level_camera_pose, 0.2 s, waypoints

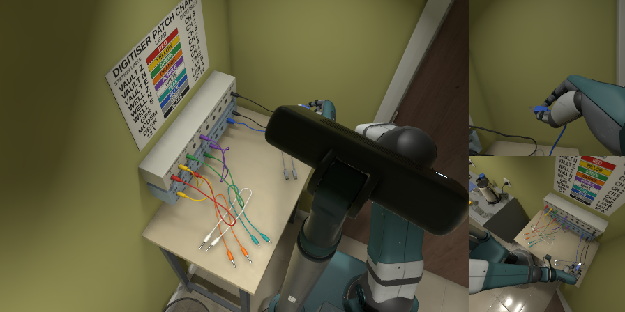R 209 863 787, -55 52 65, 59 -31 75, 1, tips 15 35 124, 16 57 125, 7 45 63. Base. Camera 2004, -3 82 57, 100 4 0
R552716447445552565559469575001t500500500i500500500m500500500 B500500500

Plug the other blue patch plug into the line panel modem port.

R546718446449548571546445570000t503530486i506471485
